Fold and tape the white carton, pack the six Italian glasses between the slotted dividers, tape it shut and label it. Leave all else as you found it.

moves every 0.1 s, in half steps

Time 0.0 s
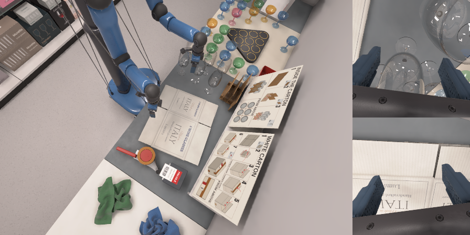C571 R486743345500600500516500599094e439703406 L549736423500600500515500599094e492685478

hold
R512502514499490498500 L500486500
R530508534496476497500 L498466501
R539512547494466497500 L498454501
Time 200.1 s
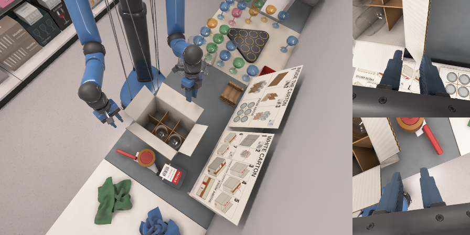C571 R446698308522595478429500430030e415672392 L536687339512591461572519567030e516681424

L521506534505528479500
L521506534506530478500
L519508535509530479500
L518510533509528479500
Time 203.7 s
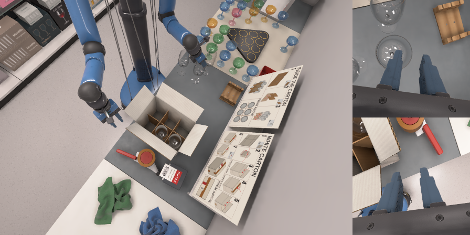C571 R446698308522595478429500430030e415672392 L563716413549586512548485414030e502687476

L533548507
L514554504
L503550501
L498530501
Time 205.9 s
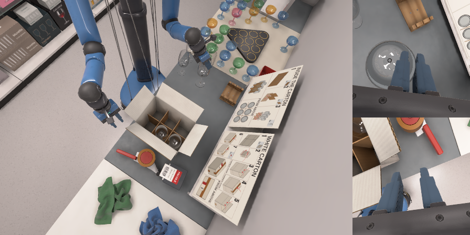C571 R446698308522595478429500430030e415672392 L564695392554583489528470409012e507689463

L488416424483524486500
L486412430485522485500
L485408435484520484500
L484406438486520483500
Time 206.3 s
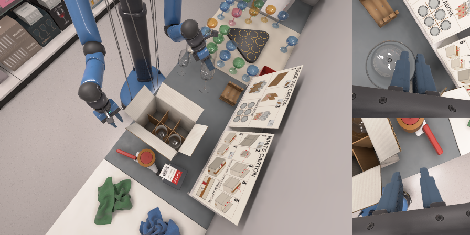C571 R446698308522595478429500430030e415672392 L561676377561574471509457410012e511688451

L483404441487518480500
L482404446487516480500
L476402449488514479500
L473404446490514478500
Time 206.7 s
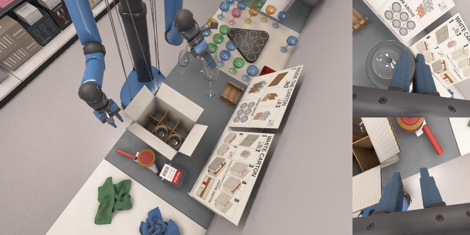C571 R446698308522595478429500430030e415672392 L557654364567561457491450414012e512685436

L466412443493514479500
L459420438497512479500
L450436430504514482500
L441454423508516486500
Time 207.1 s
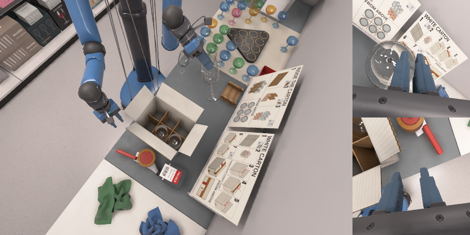C571 R446698308522595478429500430030e415672392 L547639349570551451475453415012e508679419

L435474419512516489500
L431490420516516491500
L427502421517518493500
L424514425519520497500
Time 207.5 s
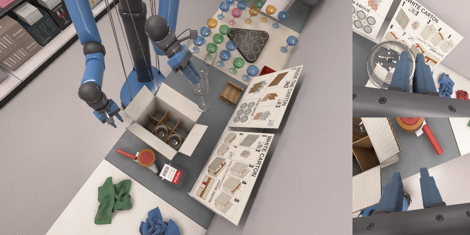C571 R446698308522595478429500430030e415672392 L531637331567554449462466414012e500672408

L423524431521520497500
L422532433522520499500
L420540437522520502500
L429548446523520504500
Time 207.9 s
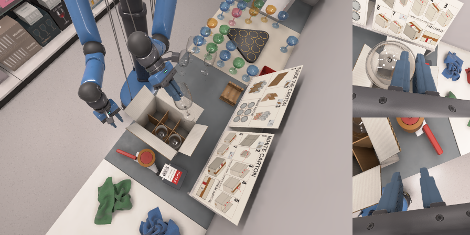C571 R446698308522595478429500430030e415672392 L514645316559563449449480416012e494666401

L467562457520514507500
L512576468515508515500
L542580477512504518500
L553578484511500517500
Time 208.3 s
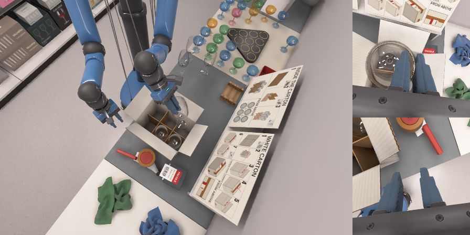C571 R446698308522595478429500430030e415672392 L517661309550574454446485417012e497665400

L548574487509500516500
L539568488509500516500
L533564486510500515500
L530558488509500511500
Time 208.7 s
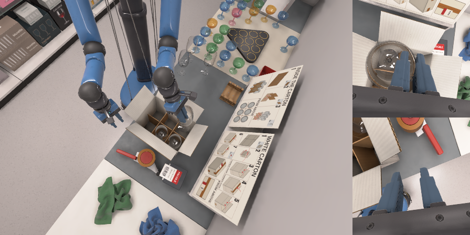C571 R446698308522595478429500430030e415672392 L525677306540582460448485416012e505666400

L518534495504500507500
L504510500
hold
hold
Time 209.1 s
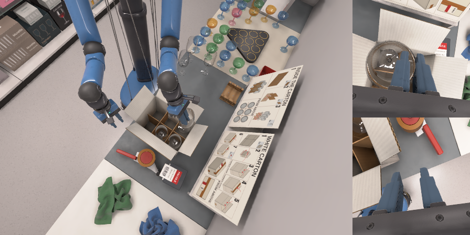C571 R446698308522595478429500430030e415672392 L527680305539583461448484416012e507667400

hold
hold
L504522498502500504500
L509546495503500505500
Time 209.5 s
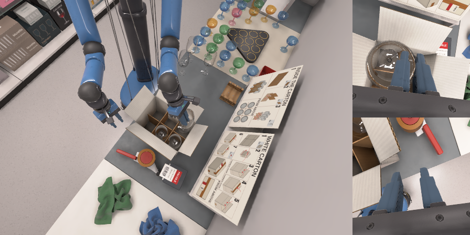C571 R446698308522595478429500430030e415672392 L527684305537584461449484416012e507667400

L510560497505500504500
L506564499505500504500
L503572501
L501580502
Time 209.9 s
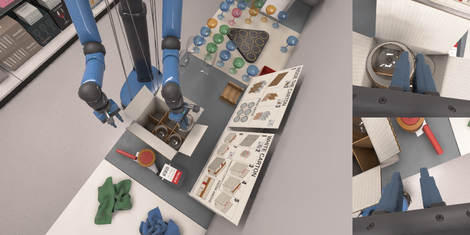C571 R446698308522595478429500430030e415672392 L529699304535586463449485415012e508669403

L499582503
L499580503
L498578501
L498574501
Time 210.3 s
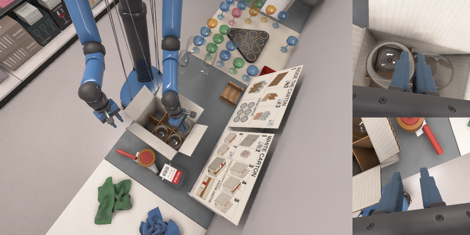C571 R446698308522595478429500430030e415672392 L529718304535586463449485415012e508671406

L499558503
L499540503
L501520502
L500504500
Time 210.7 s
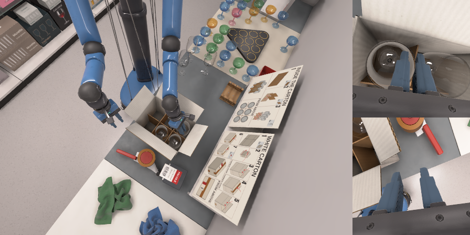C571 R446698308522595478429500430030e415672392 L529726304535586463449485415012e508671406

hold
hold
L500500500498500501510
hold
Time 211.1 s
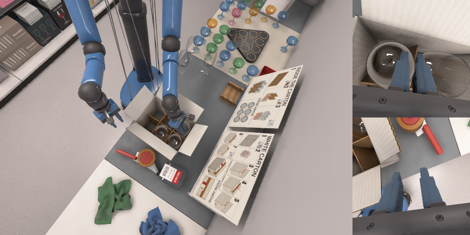C571 R446698308522595478429500430030e415672392 L529726304535586463449484415012e508671406

hold
hold
hold
hold
R500496500 L500462500
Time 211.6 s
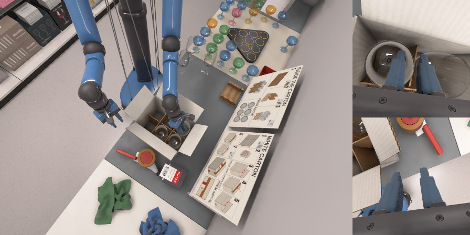C571 R446698308522595478429500430030e415672392 L529725304535586463449484415022e508671406

R500492500 L496426502500500500504
R500488500 L483412502
R500488500497500499500 L472414507501500497508
R500488500 L473420522499502494500
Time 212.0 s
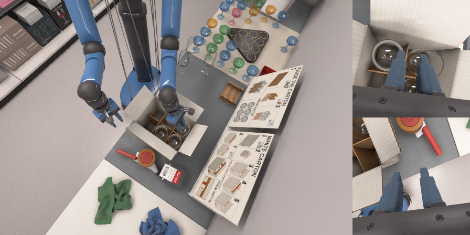C571 R446696308522595477429500430030e415672392 L524706305536585462448484416028e507671406

R500490500 L482430542496504493500
R500490500 L501440564490500490500
R501490502497500499500 L517448580484496491500
R501488502 L521452589480492493500
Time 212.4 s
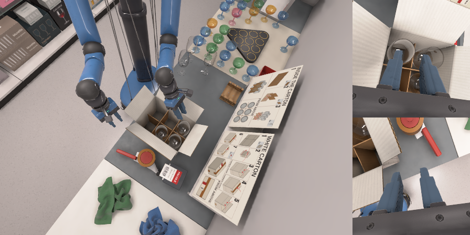C571 R446694307523594476429499430030e415672392 L525693320541579454448479417030e506678417

R501488502 L521456591480486497500
R500490500498500501500 L517468593481480503500
R499492498 L515480597484476504500
R499490498499500498500 L515496601488474507500
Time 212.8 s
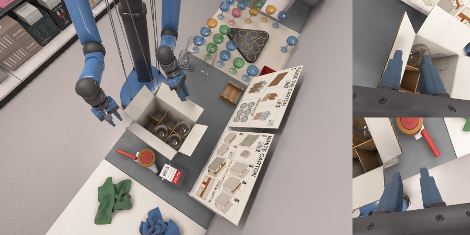C571 R446691307522594475429499430030e415672391 L528687341547573451461467414030e507685435

R500490500 L515510601491472509500
R501490502497500499500 L518522602499472510500
R501490502 L517530600503474510500
R500490500 L517540600506474511500
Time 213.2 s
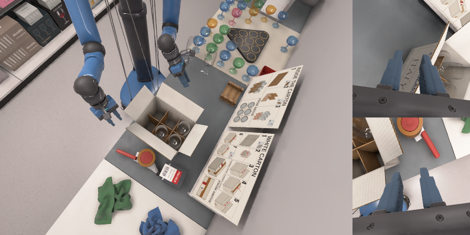C571 R446690307523594474429498430030e415672391 L531691361550576458479463409030e508689453

R500490500 L516546599509474509500
R500490500497500499500 L512548596511476508500
R500490500 L512550596513476507500
R500490500 L510550597517476506500
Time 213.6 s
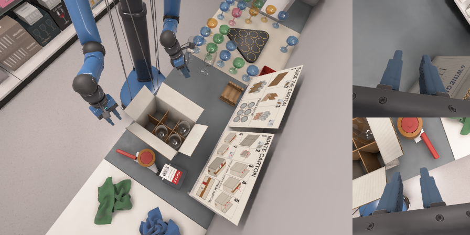C571 R446687307524593473429498430030e415671391 L534703385551582475501471404030e509688470

R500490500 L508550598519478506500
R500490500498500501500 L508548598518480504500
R500490500 L508544589518480504500
L505526554511488503500
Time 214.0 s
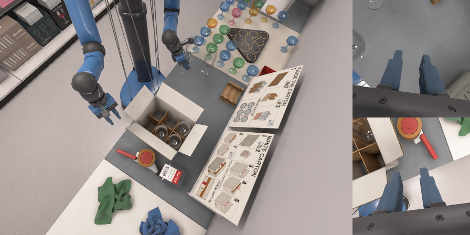C571 R446685307523593472429497430030e415671390 L536712405551586494516484403030e510685484

R500498500499500498500 L501508518
hold
hold
hold
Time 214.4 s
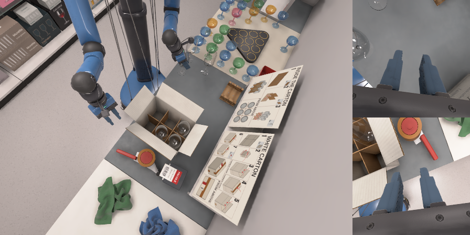C571 R446685307524593472429497430030e415671391 L536713405550586494517484403030e510685485

hold
L500500500
L499500498
hold
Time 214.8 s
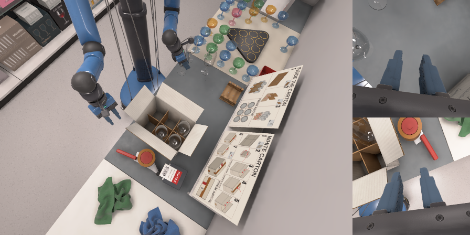C571 R446685307524593472429497430030e415671391 L536713405550586494517484403030e510685485

hold
hold
B497498501
B488493506
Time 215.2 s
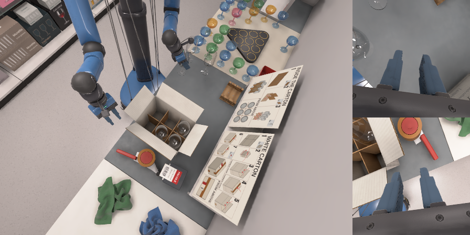C571 R446685308524593472429497430030e415671391 L536713406550586495517484403030e509685485

B476486512
B467481516
B464479517
B467480516
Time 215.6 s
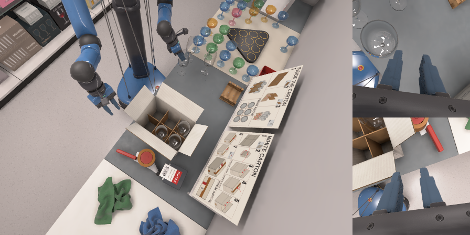C571 R443685321525593473433497426030e409671401 L528713424551586497522484404030e499685499

R498500501 B474484512
B486492507
L508506486503498501500
hold
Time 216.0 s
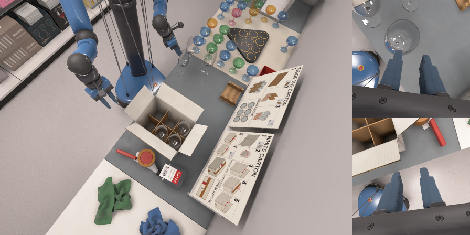C571 R441685326526593473434497425030e405671407 L524713430551586498524484404030e493685507

hold
hold
hold
hold
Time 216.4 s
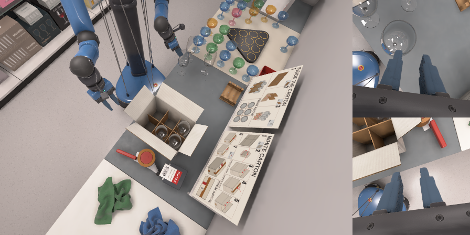C571 R442685325526593473434497425030e406671406 L525713429551586499524484404030e493685506

hold
hold
hold
L510504497
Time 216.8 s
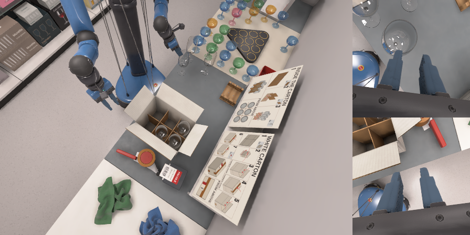C571 R442685325526593474434497425030e405671406 L525713429551586499524484404030e493685506

L537508498
L567518497
L561534498500500500500
L540546498
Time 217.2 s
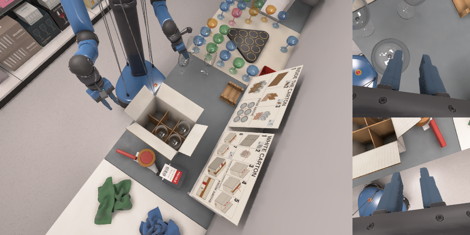C571 R442685325526593473434497425030e405671406 L537719428550586499524485404030e488686504

L519554497
L506552499
L499536503
hold
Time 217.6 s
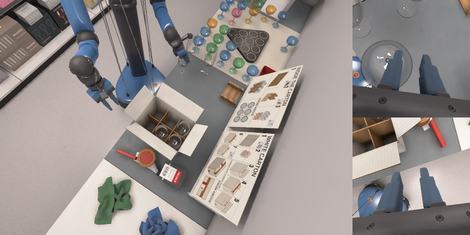C571 R442685325526593474434497425030e405671406 L538728428551586499524485404030e487685505

L498500501
L500498500500500500470
hold
L500500500
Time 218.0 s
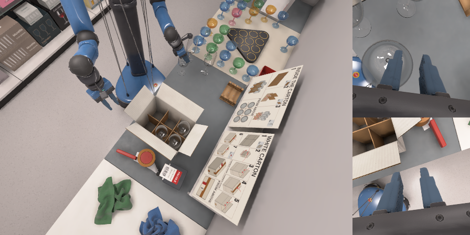C571 R442685325526593473434497425030e405671406 L538728428551586499524485404030e487685505

hold
hold
hold
hold
hold
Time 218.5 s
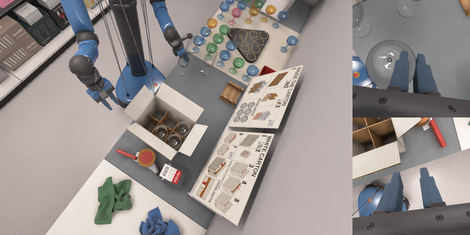C571 R442685325526593473434497425030e405671406 L538728428550586499524485404014e487685505

hold
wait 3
L498462501
L499424498498502501500
L497412479496508500500
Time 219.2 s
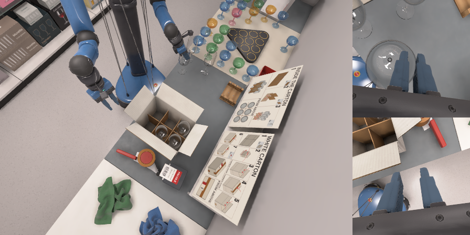C571 R442685325526593473434497425030e405671406 L538720428550587498524484404013e487686504

L496414456493512499500
L496422434488520500500
L494428419485526497500
L497426415484526493500
